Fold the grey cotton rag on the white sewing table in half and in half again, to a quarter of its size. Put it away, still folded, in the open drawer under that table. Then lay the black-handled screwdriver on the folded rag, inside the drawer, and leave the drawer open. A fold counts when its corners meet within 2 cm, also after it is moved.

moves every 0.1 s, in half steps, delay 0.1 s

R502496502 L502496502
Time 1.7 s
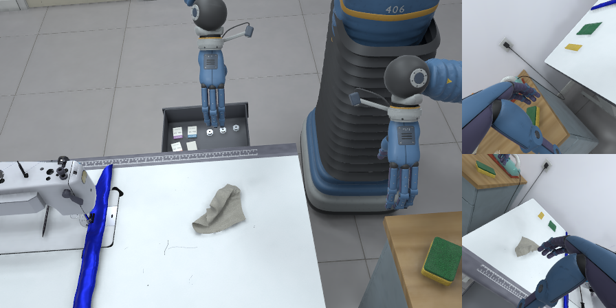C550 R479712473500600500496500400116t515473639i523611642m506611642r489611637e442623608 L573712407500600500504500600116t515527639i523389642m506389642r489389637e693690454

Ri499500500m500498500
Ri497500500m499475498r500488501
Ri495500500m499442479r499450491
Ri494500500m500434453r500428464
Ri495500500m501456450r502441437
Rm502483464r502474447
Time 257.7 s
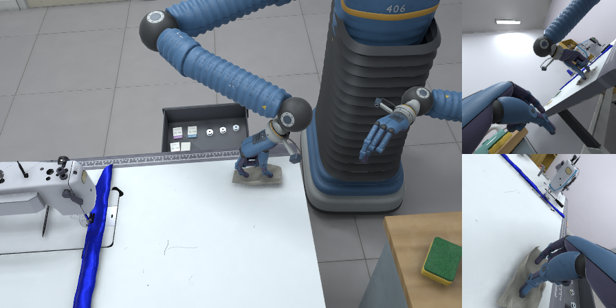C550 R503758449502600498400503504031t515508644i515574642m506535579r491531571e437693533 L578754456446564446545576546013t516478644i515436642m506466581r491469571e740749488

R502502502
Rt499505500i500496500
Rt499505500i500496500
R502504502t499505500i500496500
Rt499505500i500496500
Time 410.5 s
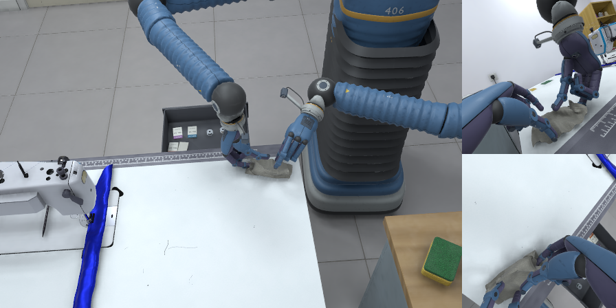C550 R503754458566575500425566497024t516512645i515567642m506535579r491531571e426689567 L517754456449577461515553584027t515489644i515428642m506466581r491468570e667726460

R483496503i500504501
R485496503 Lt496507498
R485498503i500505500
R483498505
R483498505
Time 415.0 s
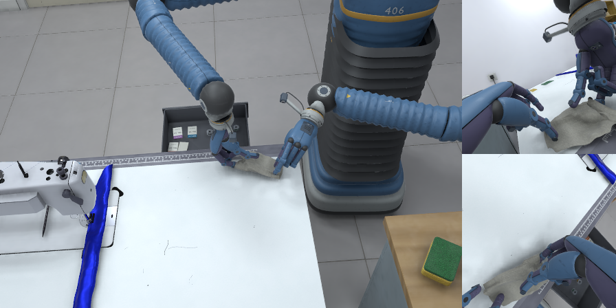C550 R495754459566575500425566497025t516512645i515569642m506535579r491531571e426688572 L517754451448576461515553583026t516489644i515428642m506466581r491468570e668728460

hold
Ri500506502
hold
Lt497502500
R502498500i500501501 L500502500498500500500
R502492500498500498500t499504500i500497500
R500488502496496499500 L500504500t497502499
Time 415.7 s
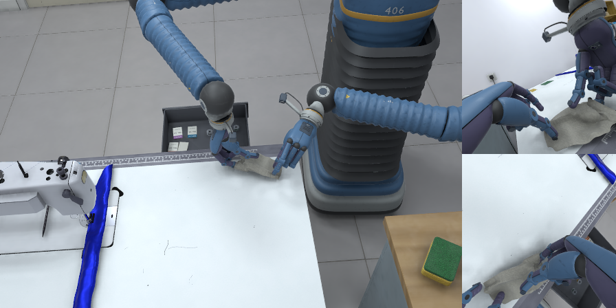C550 R495754459566575500425566497024t516512645i515569642m506535579r491531571e426688572 L516754451448576461515553583025t516487645i515428642m506466581r491468570e668729460

R499490504489486502500i500497500 L500504498t497503499
R501494504483476505500t499503500i500496499
R501498506479468506500t499499500i500499500 Lt496504499
R499498508474464508500t499503500
R498498510471464505500t498507501i500494499m501499500r500500499 Lt496504499
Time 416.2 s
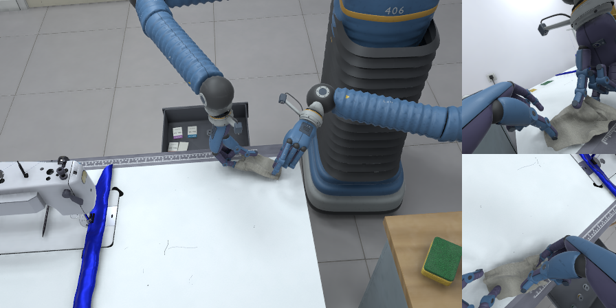C550 R495753460564577502426562474021t516514645i515565642m506535580r491531571e425688576 L516754450448576461515553583025t516487644i515428642m506466581r491468570e668729461

R496500509469464501500t499515501i501486496m501500496r500500496 L500506500
R496500509470464499500t499500499i500502500m500499501r500500501 Lt495505499
R494500509470464499500t498497499r500500502
R495500507470462497500t498495499m500499501r500500502
R495502507470462495500m500499501 L502506498t495506499
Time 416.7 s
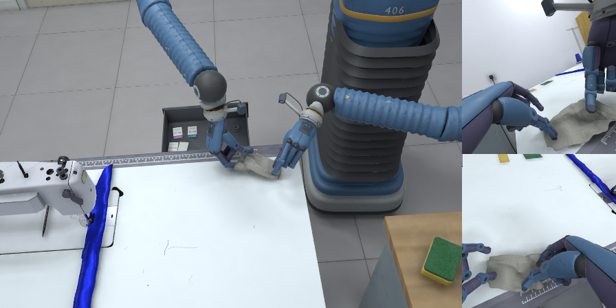C550 R493754462562578503442549435018t516517645i515564642m506535580r491531571e425686588 L516754451448576461515553583025t515487644i515428642m506466581r491468570e667729461

R493500505473462493500
R493500505473464491500
R493500505475466489500 Lt495507498
R493500505479468492500
R497500504485476493500
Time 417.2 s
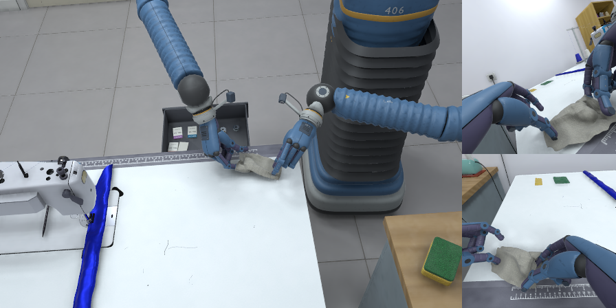C550 R491755463566575506471533410019t516516645i515565642m506535580r491531571e425685597 L516754450448576461515553583026t515488644i515428642m506466581r491468570e668729461

R498498502489486496500 Lt495507498
R500496502494492499500
R502496502 Lt494508498
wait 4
R504496501 Lt494509498
hold
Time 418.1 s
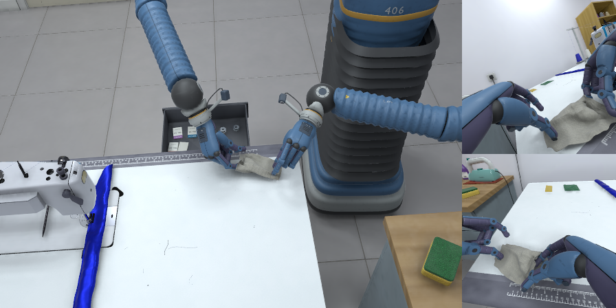C550 R491755464567574508481527406019t516516645i515565642m506535580r491531571e425685598 L516754450448576461515553583026t515488644i515428642m506466581r491468570e668729461

hold
R502496498496500499500
R503496496490500500500
R503500494483502503500e501508508
R503502492479502506500 Le491504503
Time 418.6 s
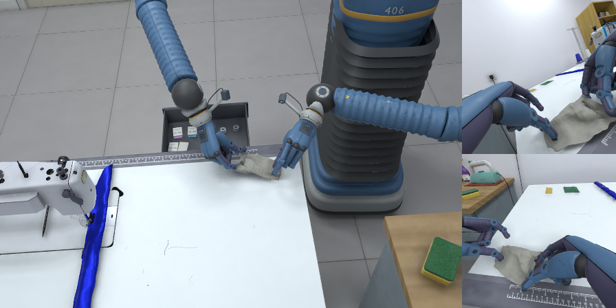C550 R491755463567574506481524405019t516516645i515565642m506535580r491531571e425685598 L516754450448576461515553584026t515488644i515428642m506466581r491468570e668729461

R503504494477500506500 L500508500
R500502498477500504500e500500512 L500506498t493510497
R502508502481500503500 Lt494508498
R502502500487500502500
hold
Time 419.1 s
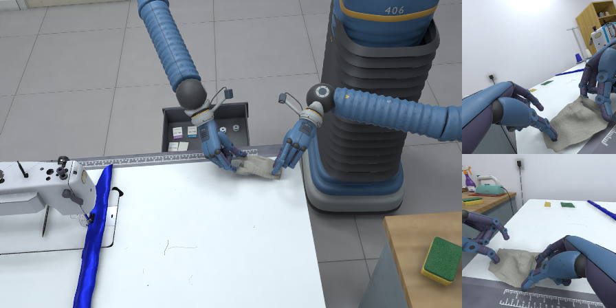C550 R491757461564576491480505402019t516516645i515565642m506535580r491531571e425685602 L516754450448576461515553583027t514489644i515428642m506466581r491468570e668729461

R502498500498500502500t499503500i500498499
R504496503t499507500i500494498m501499498r500501497
Rt499511501i500491498m501500496r500500496
Rr500500496 Lt495509498
R502496500t498505500i500497500m500500496r500501496
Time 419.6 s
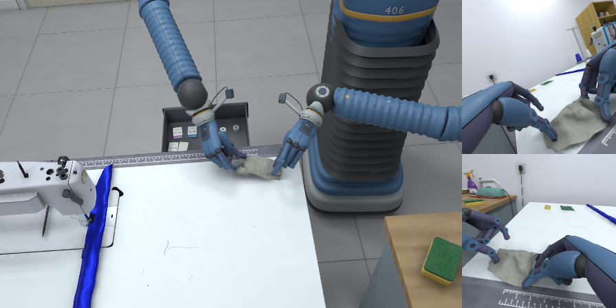C550 R491758461563576489480502402011t517522645i515560640m506536578r491532568e425685603 L516754450448576461515553584027t514489644i515428642m506466581r491468570e668729461

Rm500500496r500501496
Rt498491498i500508502m500499501r500499505
Rt498489499m500499502
Lt495509497
Rt499498500m500499501
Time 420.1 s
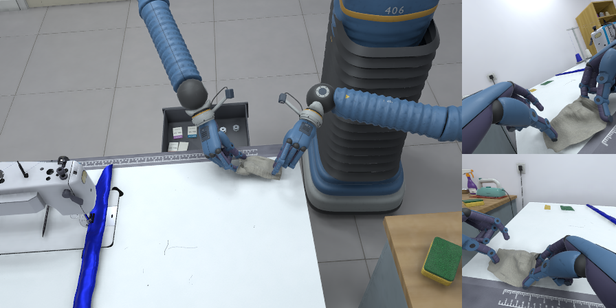C550 R491758461563576489480502402016t516519644i515563642m506536578r491531569e425685603 L516754450448576461515553584027t515489644i515428642m506466581r491468570e668729461

Rt499501500m500499501
hold
Rm501499502
R504498501
hold
R504500501
Ri499501501
Rt498501500
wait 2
Rt498503500i500498500
R502500498t498506500i500494500
R503500496t498509500i500491500
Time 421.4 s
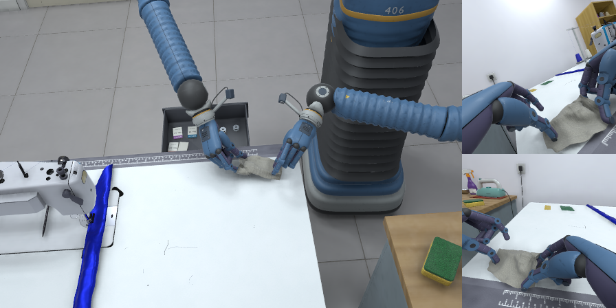C550 R491758461563576488480501402017t517517645i515564642m507535579r491531570e425685602 L516754450448576461515553583027t515489644i515428642m506466581r491468570e668729461

R503500496t498511499i500495500
R503498496t498504500i500495500
R503498496t498504500
R503500494t498505500i500497499
R503500494t499521499i501484493m500499498r500501497
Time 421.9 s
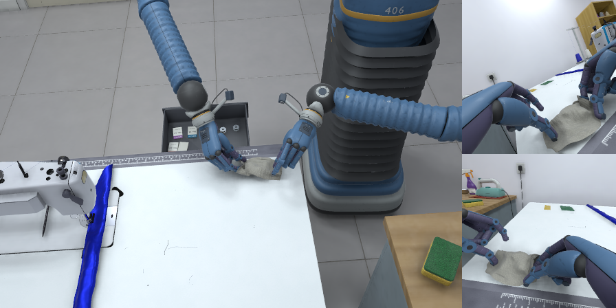C550 R491758459563576489480502402005t517525645i516555642m507535579r491531570e425685601 L516754450448576461515553583027t515489644i515428642m506466581r491468570e668729461

R503498496t500534495i503474486m500500496r500500496
R503498496t500533494i504476487m500500496r500500496
R503498496t500525496i503481491m500500496r500501496
R502498498t499516497i501486494m500500496r500501496
Rt499507499i502492498m500500496r500501496 Lt495510498
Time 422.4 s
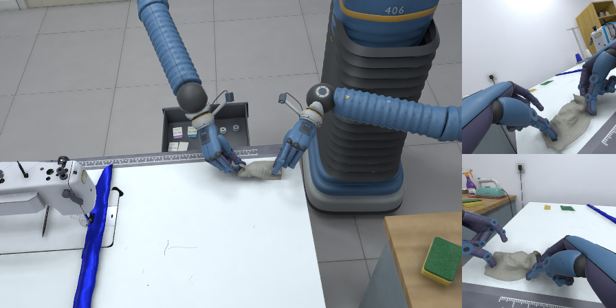C550 R491758458564576489481502402000t517537644i515548640m506537576r491532565e425686599 L516754450448576461515553583027t515489644i515428642m506466581r491468570e668729461

R502498500t498505499i501494499m500500496r500501497
Rt497502500i500498500m500500496r500501497
Rt497501500r500502498 Lt496509497
Rt497502500m500499497r500501501
R502496500i500498500m500498499r500500502
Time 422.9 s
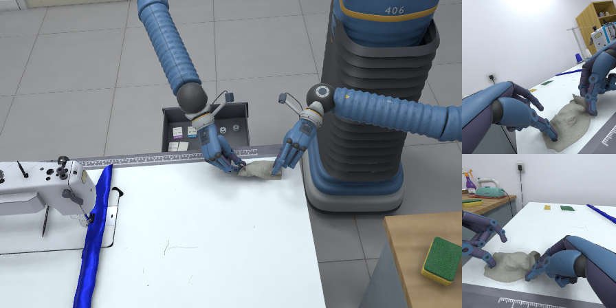C550 R491758458564576489480502402000t518534644i515548641m506537573r491534560e425686599 L516754450448576461515553583027t515489644i515428642m506466581r491468570e668729461

R502494500t497502499i500499500r500499503
R500490502t497498500i500503501m500498503r500498505
R494486501t498495500i500506501m500498505r500499507
R484482501t498494500i500507500m500498505r500499507
R478480498i500505500m500499505r500499504
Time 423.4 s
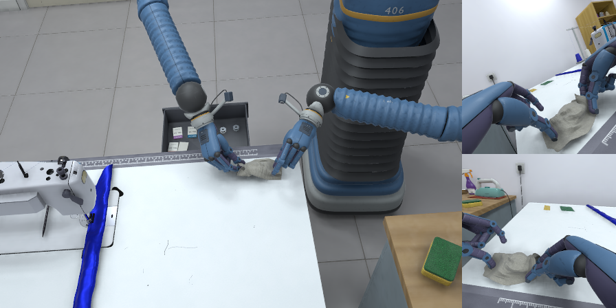C550 R490757458563576489480502402000t516531644i515551642m506535575r491532566e425685600 L516754450448576461515553583027t515489644i515428642m506466581r491468570e668729460

R474480495m500500503
R473484491m500500503
R470488484
R471492483
R473492483
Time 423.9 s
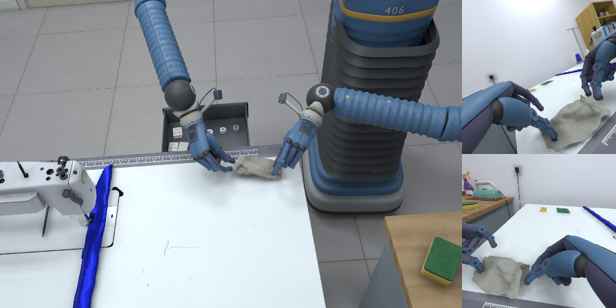C550 R482754455564576489480502402002t516528644i515556642m506535578r491532570e425685601 L516754450448576461515553583027t515489644i515428642m506466581r491468570e668729461

R482494489
hold
hold
Rt499500499m500500503
R508498501496496499500t499503499i500497500
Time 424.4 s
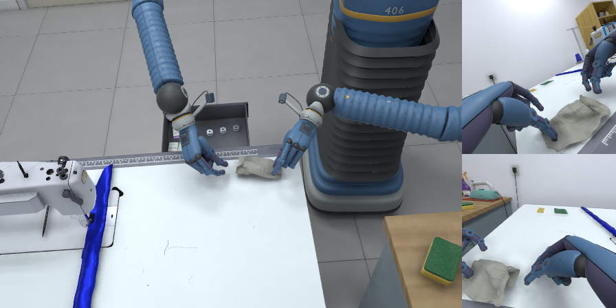C550 R478753453564576489480502402002t516528644i515556642m506535578r491532570e425685599 L516754450448576461515553583027t515489644i515428642m506466581r491468570e668729460

R514500501490492500500t499502499i500498499 Lt495510498
R520502502484486499500t499503499i500496499m500500499r500500497
R524502502482482499500t498499499i499498500m500500502r500500501
R520502500484484499500t499502499i500499500r500500501
R516502499488488498500t499498499i500499501
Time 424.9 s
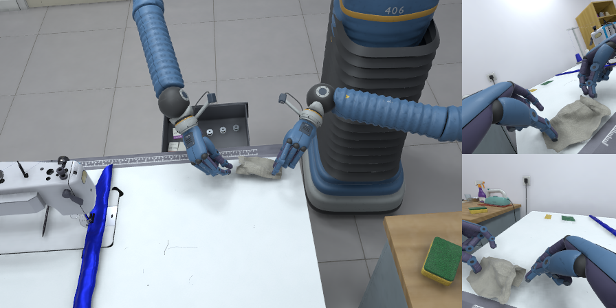C550 R482754453565575487491491401000t517533644i515553642m506535579r491531570e425686598 L516754450448576461515553583027t515489644i515428642m506466581r491468570e668729461

R516504501492494499500t498497499 Lt495509497
R518504501
R518504501
R518504501
Rt498497500
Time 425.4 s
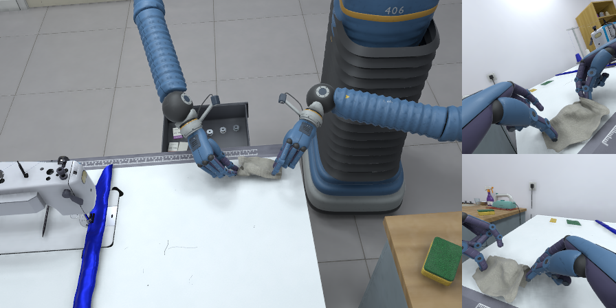C550 R486756452566574486495486401000t517534644i515552643m506535580r491531570e425687597 L516754450448576461515553583027t515489644i515428642m506466581r491468570e668729461

R506498501m500499500
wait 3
R504498501
hold
R506500501
hold
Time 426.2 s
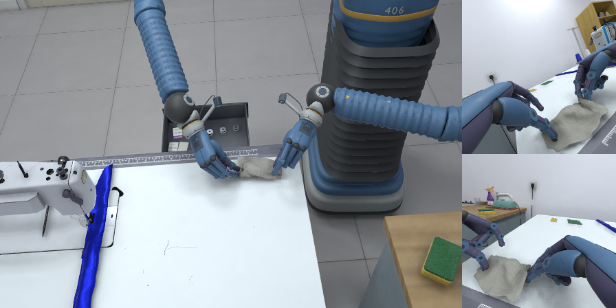C550 R487757452566574486495486401000t517532644i515552642m506534580r491531570e425687596 L516754450448576461515553583027t515489644i515428642m506466581r491468570e668729461

R504498501
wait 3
R504496501
hold
R506498501
hold
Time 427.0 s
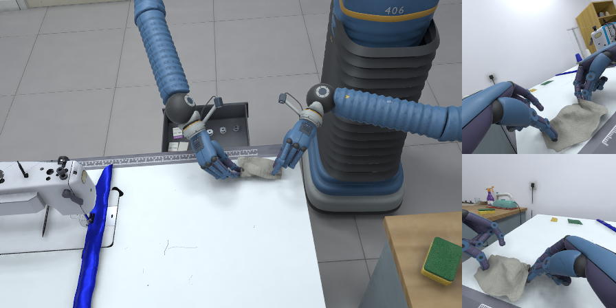C550 R488758452566574486495486401000t517532644i515552642m506534580r491531570e425687596 L516754450448576461515553583027t515489644i515428642m506466581r491468570e668729461

R504498501
Rt498499500
Rt497498500
hold
Rt496498500
L502492502
R504500503 L504486503
Rt495498500 L497482506498498500500
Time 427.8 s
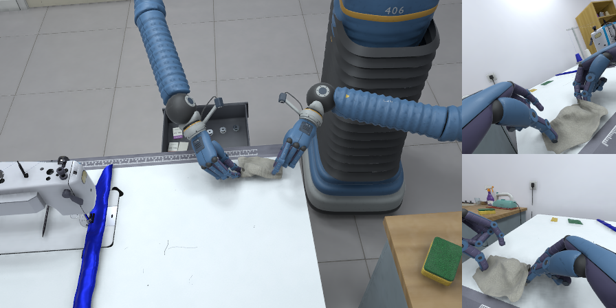C550 R488758452566574486495486401000t517532644i515552642m506534580r491531570e425687595 L516753451448576461515553583030t513492644i515428642m506466581r491468570e668729460

L484480511t500499500e472488499
L469482517t501497500
Rt494497500 L453488522t501496500
L449494525e437504511
L449496523e439502511
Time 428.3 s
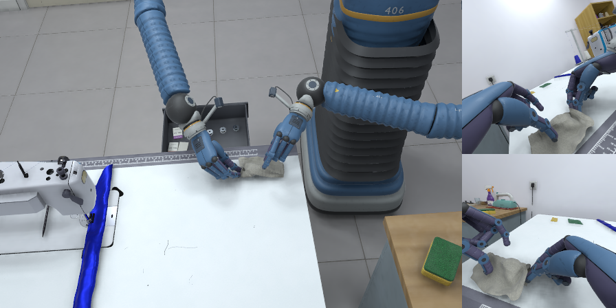C550 R488758452566573486495486401000t516532644i515552642m506534580r491531570e425687596 L508750454449576460515553583027t515489644i515428642m506466581r491468570e660727461

Rt494497499 L460502517e453512514
L476510510e471528517
Rt493497499 L489516504e484540520
R504500501 L496518499e493544519
L498514500e493534515
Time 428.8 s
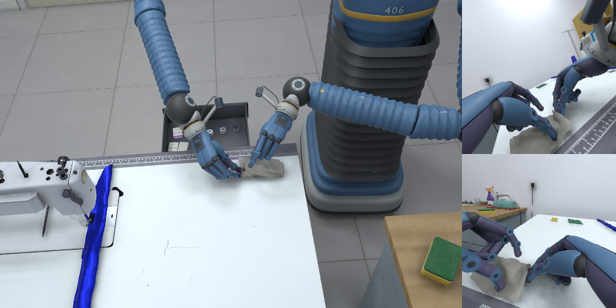C550 R488758452566573486495486401000t516532644i515552642m506534580r491531570e425687595 L500753457449576460515553583026t515488644i515428642m506465581r491468570e651732465

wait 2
Rt493496500 Lt498503500
Rt493496499 Lt498504500
R501502504 L500502498
R499502508 L499502494t498505499
R496502509 L499502492
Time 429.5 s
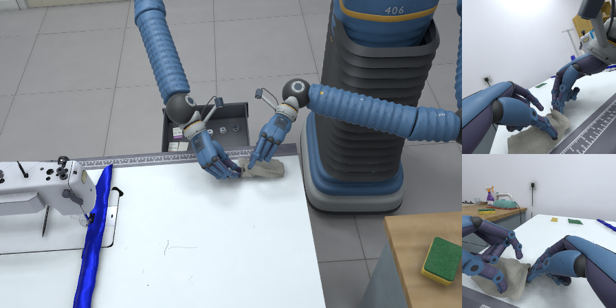C550 R488758452566573486495486401000t515532644i515552642m506534580r491531570e425687595 L499754456449576461515553583026t516487645i515428642m506465581r491468570e650736466

R496502509 L499502492t497504499
R498502510t492495500 L500500490
R498504510 L500500490t496503499
R498504512t492494499 L502500490
R496504511 L502498490
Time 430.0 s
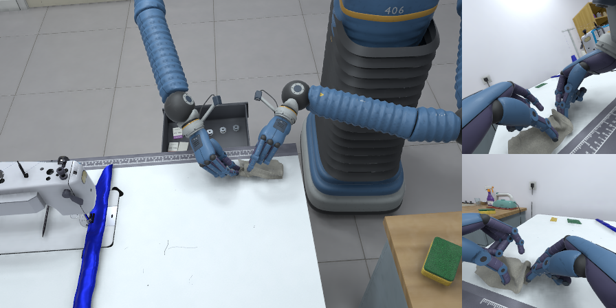C550 R487758454567573486495486401000t516534644i515552642m506534580r491531570e425687597 L499754454449576461515553584028t516490644i515428642m506466581r491468570e650735466

R498504510t491492499 L501498492t496502499
hold
Rt491492499
hold
Rt491491499 L502500500
R501504504500496500500t490491499 Lt496501500
R502504502502490500500
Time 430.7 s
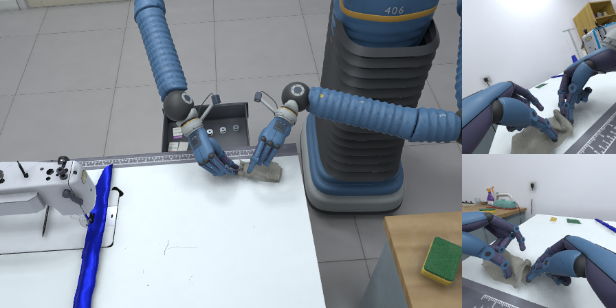C550 R486758455566573486495486401000t516533644i515552642m506534580r491531570e425687599 L499754453449576461515553583028t515489644i515428642m506466581r491468570e651735466

R502504500502482502500t490491499
R504504499502472502500 Lt497501499
R505502497504466503500t490491499
R503502494504464501500
R503502496502470500500t490491498
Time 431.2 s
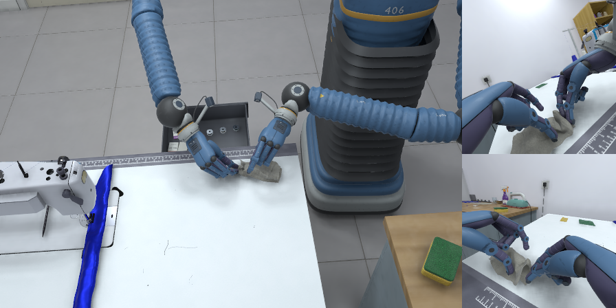C550 R486758455567574501514488402000t515531644i516552642m506534580r491531570e425688592 L499754453449576461515553583027t515489644i515428642m506466581r491468570e651735466

R502502498502478500500
R504502501502486502500t490493498
Rt491494498
hold
R501502504
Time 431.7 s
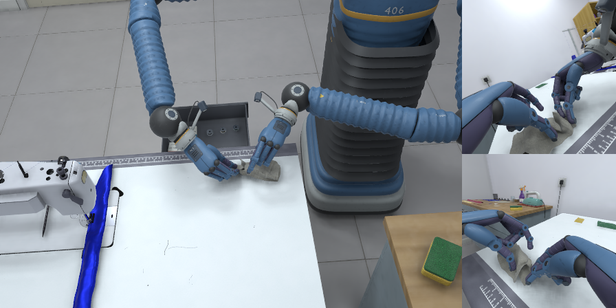C550 R486758455566574514530491405000t514529644i516552642m506534580r491531570e425688585 L499754453449576461515553583027t515489644i515428642m506465581r491468570e651735466

Rt491495499
R502502502498502500500
R501502504498508498500
R499502506498514498500
R499504508498522498500t492496499
R501504508496528497500t493496499 Lt498502499
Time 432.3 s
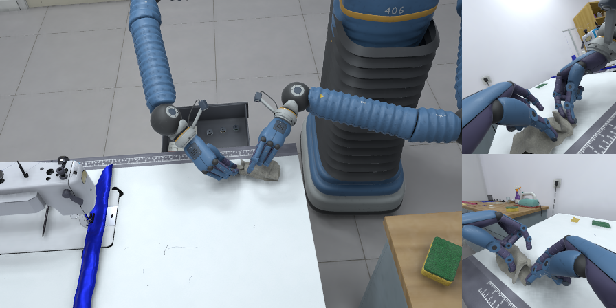C550 R486757455568573508523489403000t514529644i516552642m506534580r491531570e425688587 L499754453449576461515553583027t515489644i515428642m506465581r491468570e651735466

R500504510496532497500t493497499
R502504511496534497500
R502504511496534497500 L502498500
R502504511496534497500
R504504509496532497500t494497499
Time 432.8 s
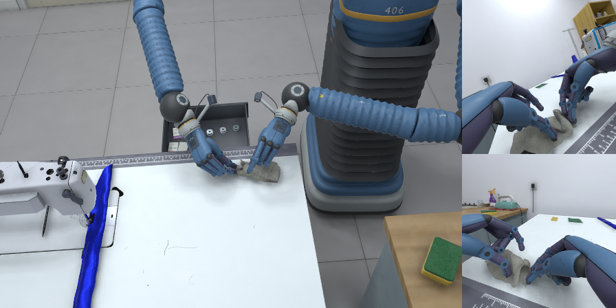C550 R485757455569571486494487401000t514530644i516552642m506534580r491531570e425686598 L499754453449576460515553583026t515488644i515428642m506465581r491468570e651735466

R505502507496526497500 Lt498503499
R507502505498518498500
R508502503498510498500
hold
R508502501500502500500t494497499
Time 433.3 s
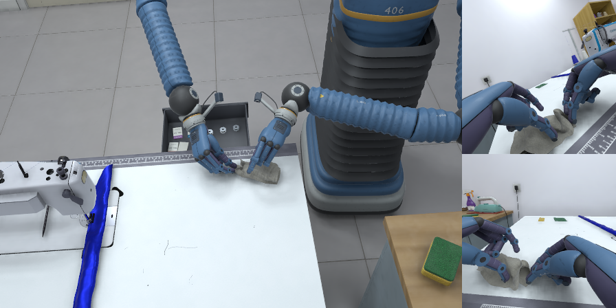C550 R484757456567569473476486404000t514531644i516552642m506534580r491531570e425683603 L499754453449576460515553583027t515488644i515428642m506465581r491468570e651735466

hold
Rt495497499
Lt498503499
R506500501 L502492502
L501484504500502500500
L498478510t499502500
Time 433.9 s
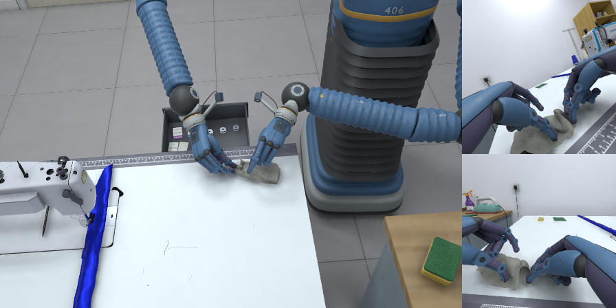C550 R484758456567569473476486404000t515531644i516552642m506534580r491531570e425682603 L499754453449576460515553583027t515489644i515428642m506465581r491468570e651735466

L493482517t499500500
L491488519t500499500
hold
hold
hold
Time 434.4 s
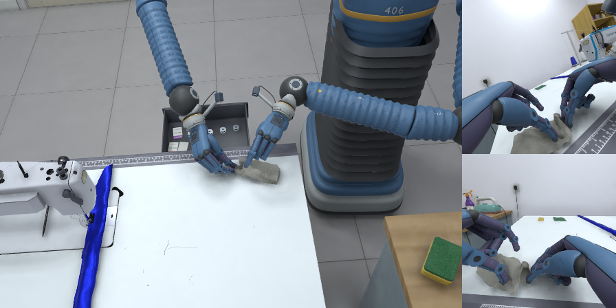C550 R484758456567569473476486404000t515531644i516552642m506534580r491531570e426682603 L497751456449576461516553583027t515489644i515428642m506466581r491468570e649735466

R504490501t494492499i499503500 L509486497e498492498
R502482502500502502500t494488499i499507500 L514476492e505488493
R503480507504506503500t495485499i499508500 L517474483e509488494
R508486510506510503500t500492500i500506500 L516480477502500502500e511492494
R512490510506512503500t501496500 L512486480
